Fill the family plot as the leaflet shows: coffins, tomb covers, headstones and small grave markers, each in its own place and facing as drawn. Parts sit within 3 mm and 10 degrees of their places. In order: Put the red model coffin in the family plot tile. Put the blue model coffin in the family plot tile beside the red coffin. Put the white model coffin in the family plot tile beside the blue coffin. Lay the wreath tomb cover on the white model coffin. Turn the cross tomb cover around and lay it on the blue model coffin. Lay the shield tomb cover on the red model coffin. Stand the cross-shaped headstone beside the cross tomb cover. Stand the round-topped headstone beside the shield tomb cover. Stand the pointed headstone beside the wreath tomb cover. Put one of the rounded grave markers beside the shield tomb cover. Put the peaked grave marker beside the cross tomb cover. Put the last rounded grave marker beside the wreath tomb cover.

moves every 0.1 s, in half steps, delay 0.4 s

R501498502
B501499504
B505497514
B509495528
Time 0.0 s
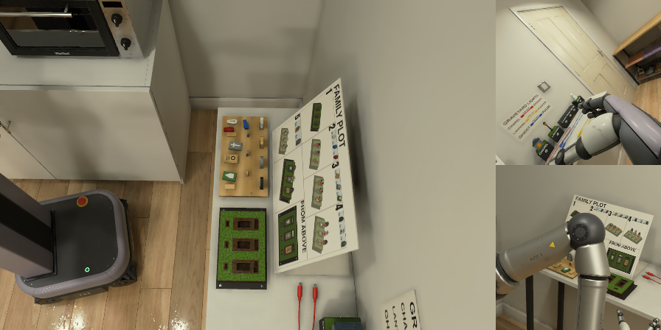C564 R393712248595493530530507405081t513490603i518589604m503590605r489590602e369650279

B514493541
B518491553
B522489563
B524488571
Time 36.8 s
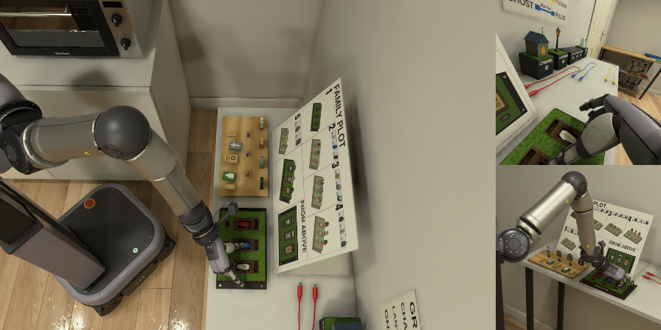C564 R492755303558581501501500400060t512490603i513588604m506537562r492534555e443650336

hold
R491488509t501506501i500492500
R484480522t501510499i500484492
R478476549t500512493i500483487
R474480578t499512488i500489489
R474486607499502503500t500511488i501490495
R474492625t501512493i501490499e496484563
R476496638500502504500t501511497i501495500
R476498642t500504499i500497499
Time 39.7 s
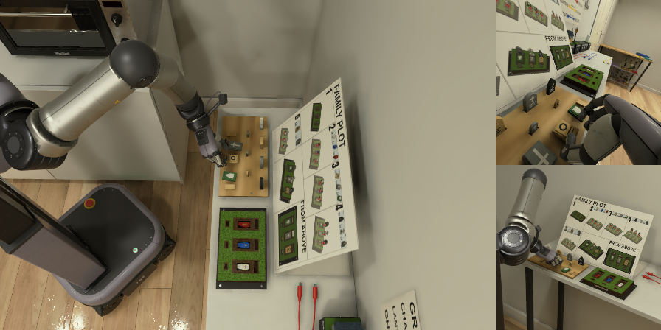C564 R482757380554584499499499400016t514519591i514559591m506537562r492534555e442655377

R506512499t500504500i500496500
R502506499500500500500t500505500i500495500
R501502502499500503500i501495500
R500500500500500504500t500501500i500499500
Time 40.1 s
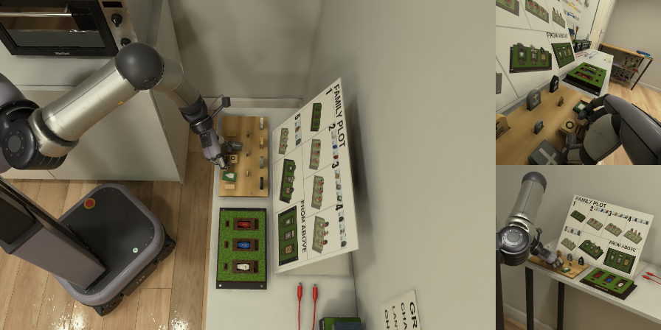C564 R485761380555583499498500400016t514519591i514559591m506537562r492534555e443659378

R500500500t500501499i500498499
Rt501503498i501495498m500500498r500500498
Rt500505498i501494498m500500497
Ri501494498r500500497
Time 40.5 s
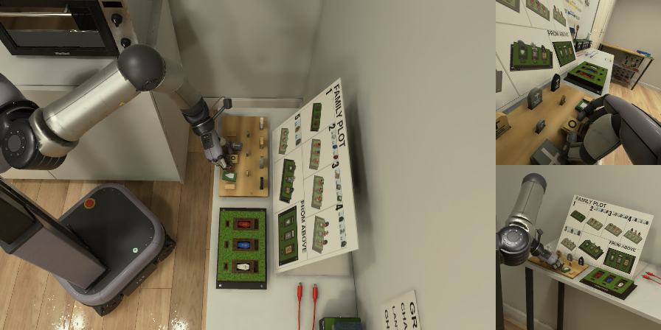C564 R485762380555583499498500400012t514522591i514556592m506537562r492534555e444660378

R498498501t500507498i501493498m500500497
R498496501r500500498
R499486494m500500497r500500498
R500472482
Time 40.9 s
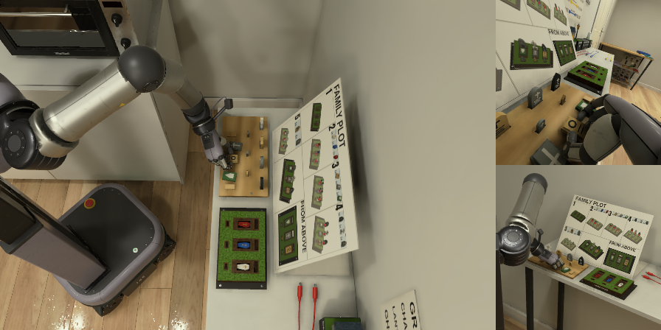C564 R485762380554584499498500400012t514522591i515556591m506537559r492534553e444660378

R504466455501500502500i501493497m500500498r500500498
R505466426m500500498r500501498
R509474394504500504500
R511480376504502504500
R512486364504502504500t501505498i501495498m500501498r500501499
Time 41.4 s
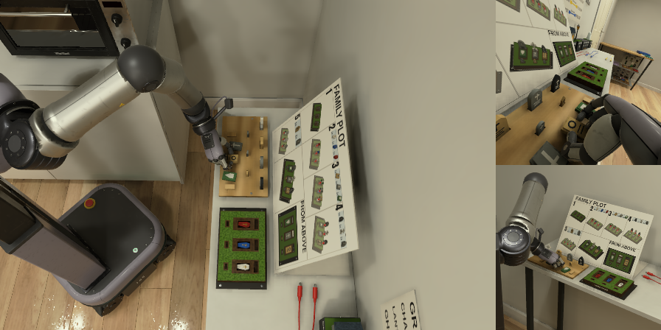C564 R486761379554584499498500400012t514522591i515555592m506537556r492534550e444659377

R514490359504502504500t500503498i500497498m500501500
R513494357504500504500m500500501r500501500
R512496355504500507500m500499502r500500501
R512498355504500507500m500499502
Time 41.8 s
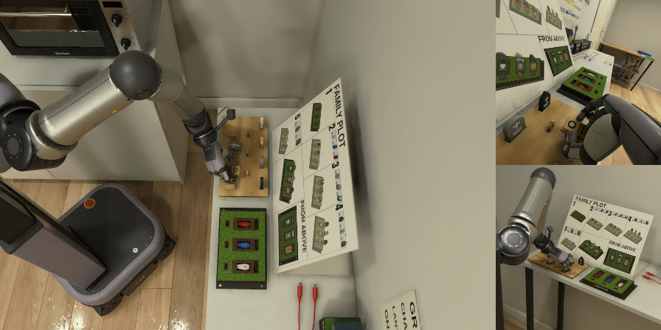C564 R487757365552585501498502400012t514522591i514555592m506537554r492535548e444653367

R512498355504500507500
R514500354504500504500
R513502357504500504500
R513504366504502504500
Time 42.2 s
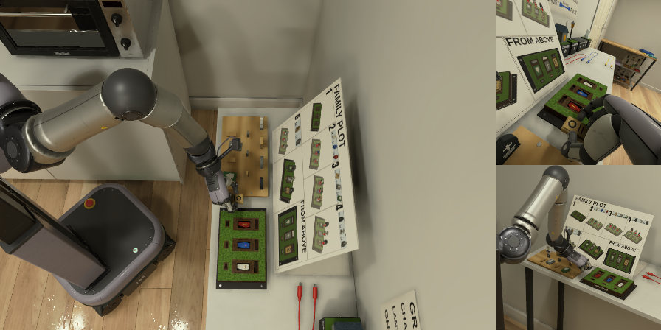C564 R490755344550586503497505400012t514522591i514556592m506537554r492536548e444649353

R510506383
R508512411502500504500
R505516439
R502514465501500502500
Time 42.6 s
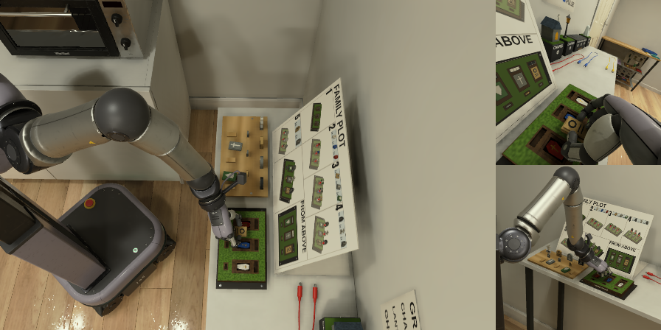C564 R492756321547588505497507400011t514522591i514556592m506537556r492535549e443648342

R501508484
hold
hold
hold
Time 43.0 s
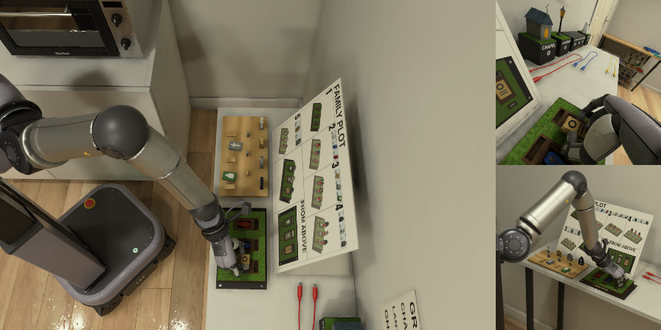C564 R493758306545589507497509400011t514522591i514556592m506537556r492535549e443650336

R500504500498500496500
R501510502496498493500
R504510498
R503508496497498495500
